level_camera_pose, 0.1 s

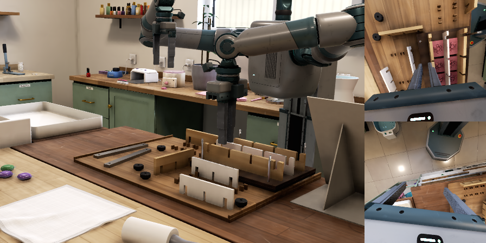R -73 151 1836, 0 100 0, 46 0 -89, 128. L 131 308 1220, 1 100 1, 68 -2 73, 20. Base. Camera 425, 1 21 98, 100 -3 0
R482538709500600500546500411128 L533577555501600501568498573020 B500500500

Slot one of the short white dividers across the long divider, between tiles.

L522583548500600500568500573020
